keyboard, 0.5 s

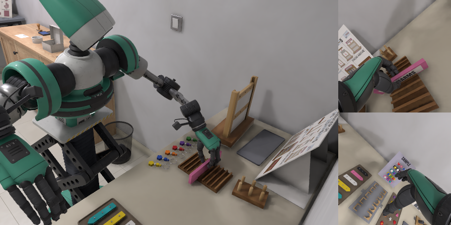R -229 422 347, 0 100 0, 85 0 -53, 96, tips 15 -12 123, 21 106 124, 4 106 125, -13 107 122, -28 104 102. L 192 683 761, 6 100 -7, -73 9 68, 20, tips 15 -29 124, 23 -64 126, 7 -64 125, -10 -40 66, -22 -39 60. Base. Camera 738, 3 52 85, 100 -6 0

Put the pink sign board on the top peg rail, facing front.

L> f2 x10 thumb 0 -5 0 index 0 6 0 middle 0 4 1
